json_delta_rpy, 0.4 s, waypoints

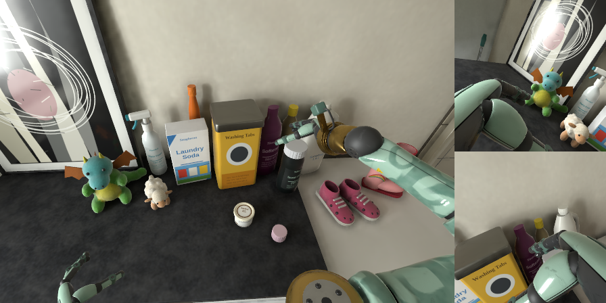R 302 -504 370, 81 18 -55, 13 -98 -14, 81, tips 13 -9 103, 18 85 105, 4 89 105. L 456 -41 192, 31 -89 -34, -94 -33 0, 81, tips 13 10 103, 18 -88 104, 3 -89 105. Camera 110 -67 716, 50 -56 -67, -75 -67 0

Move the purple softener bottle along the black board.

{"right": {"position": {"x": 13.4, "y": -40.0, "z": -15.9}, "rotation": {"roll": -2.9, "pitch": -8.1, "yaw": -10.2}, "grip": 0.77, "thumb": {"thumb_x": 0.1, "thumb_y": 11.8, "thumb_z": 0.9}, "index": {"index_x": -0.1, "index_y": -8.6, "index_z": -0.2}, "middle": {"middle_x": -0.5, "middle_y": -11.3, "middle_z": 0.0}}, "left": {"position": {"x": -11.8, "y": -21.0, "z": -8.1}, "rotation": {"roll": -2.0, "pitch": -0.2, "yaw": -12.4}, "thumb": {"thumb_x": 0.1, "thumb_y": 0.2, "thumb_z": 0.1}, "index": {"index_x": 0.0, "index_y": -1.0, "index_z": -0.4}, "middle": {"middle_x": 0.1, "middle_y": -0.2, "middle_z": 0.0}}}
